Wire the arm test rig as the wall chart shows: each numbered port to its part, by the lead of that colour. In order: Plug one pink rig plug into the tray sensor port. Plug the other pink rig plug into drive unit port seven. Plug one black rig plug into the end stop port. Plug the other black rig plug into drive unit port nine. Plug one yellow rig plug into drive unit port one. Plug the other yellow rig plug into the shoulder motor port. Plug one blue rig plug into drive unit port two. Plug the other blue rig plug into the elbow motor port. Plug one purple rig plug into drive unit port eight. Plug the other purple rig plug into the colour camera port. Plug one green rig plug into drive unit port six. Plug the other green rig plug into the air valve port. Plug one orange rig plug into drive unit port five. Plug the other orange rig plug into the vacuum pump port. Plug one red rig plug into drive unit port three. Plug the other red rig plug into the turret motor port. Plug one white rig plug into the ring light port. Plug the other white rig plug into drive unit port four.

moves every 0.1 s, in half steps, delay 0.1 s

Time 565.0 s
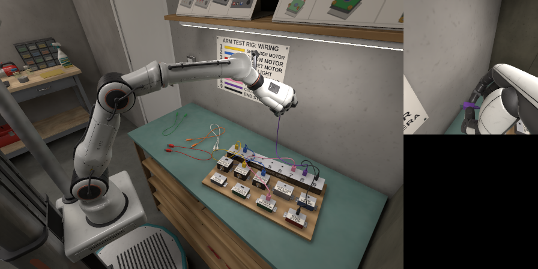C537 R575609441527585545585500448000t525551655i526579656m509564588r486561578l469559571e431557388

R512498485 B498509500
R510500484 B498509500
R507498487 B498508500
R506496490 B499506500
R504496491 B499504500
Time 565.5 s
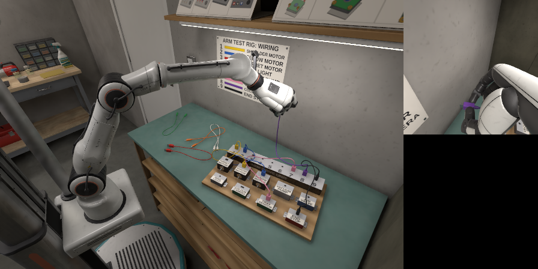C537 R575609441528585545585500448000t525551655i526579656m509564588r486561578l469559571e429558391

R503498494 B499503500
R500498496 B500503500
hold
hold
R499498498
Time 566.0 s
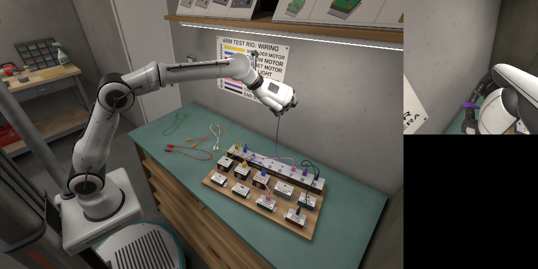C537 R575609441528585545585500448000t525551655i526579656m509564588r486561578l469559571e429558392

hold
hold
R490498485500510500500
R480498470500520500500
R472496458500528500500t501511495i502490495m500500501r500500501
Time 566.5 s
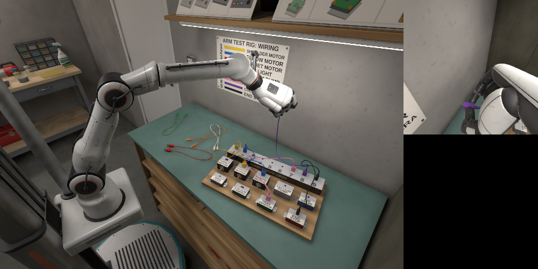C537 R575609439530585544582500443000t525551655i526579656m509564588r486561578l469559571e428558392

R466500448498538501500t501513494i502488494
R460500435498548501500t502515493i503486493
R454500425498554501500t502517491i503485491
R449500416498560501500t503519490i504483489
R448500412497564504500t503521489i504481488
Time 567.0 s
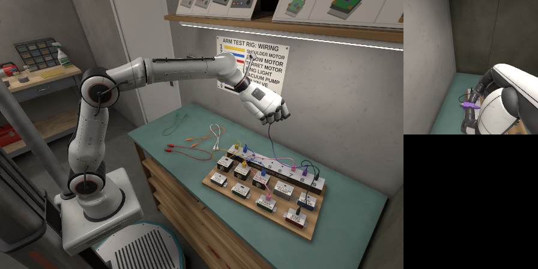C537 R565609421546584529553500415000t525551655i526579656m509564589r486561579l469559572e419553391

R448500412497566504500
R451502415497564504500
R453506418497564504500
R452510421497566504500
R454518429499566503500
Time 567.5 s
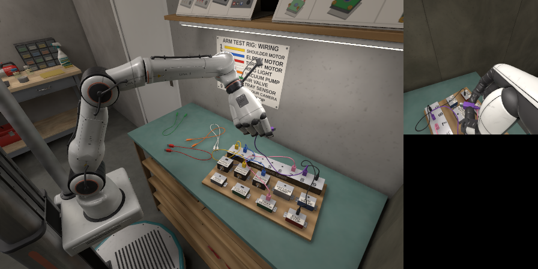C537 R552609396554584498495501400000t525551655i526579656m509564589r486561579l469559572e419553391

R457526439500566504500
R462542452505566504500
R465554467510564502500
R467564481519560501500
R471568488531554500500
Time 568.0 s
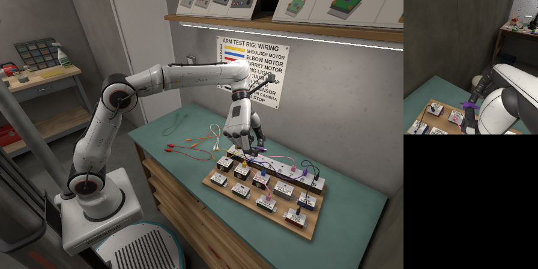C537 R541620382545586474440507421000t525551655i526579656m509564589r486561579l469559572e431560394

R477560494544544498500
R479550495552538496500
R484536495556532496500
R488526495560528498500
R492514493560526503500
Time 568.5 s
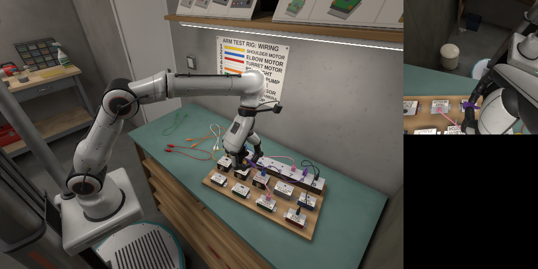C537 R536635382541591496416536459000t525551655i526579656m509564589r486561579l469559572e434561386

R495508491562524506500
R497506490562524506500
R497504490561526504500
R495506491561526504500
R494512492561526504500
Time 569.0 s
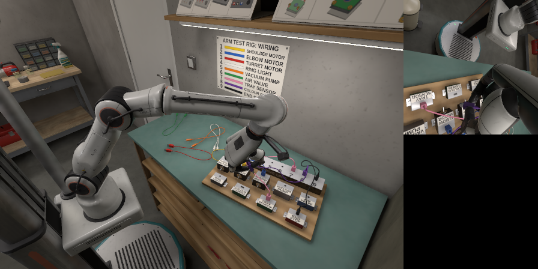C537 R535637382540584535409542504000t525551655i526579656m509564589r486561579l469559572e436562373

R492520493560526507500
R488526495559528510500
R487532498554532513500
R486536498550536514500
R485532501542544512500
